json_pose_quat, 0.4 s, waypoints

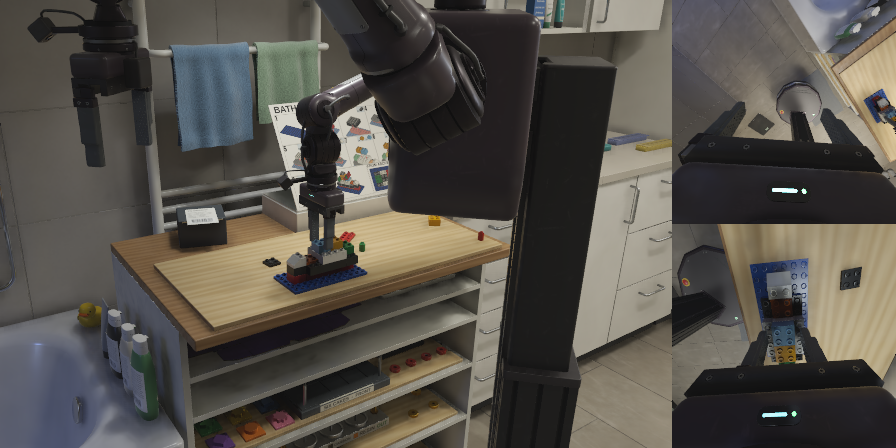R 326 -320 101, 0 0 -100, 72 -69 0, 46. L 470 208 424, 0 0 -100, 0 -100 0, 110. Base. Camera 29 937 618, 19 -92 -35, -98 -21 1
{"right": {"position": [0.326, -0.320, 0.101], "rotation": [0.002, -0.919, -0.394, 0.001], "gripper": 0.046}, "left": {"position": [0.470, 0.208, 0.424], "rotation": [0.001, -1.000, 0.000, 0.001], "gripper": 0.110}, "base": [0.000, 0.000, 0.000]}

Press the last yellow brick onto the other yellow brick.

{"right": {"position": [0.298, -0.370, 0.134]}, "left": {"rotation": [0.000, -1.000, 0.000, 0.000]}}
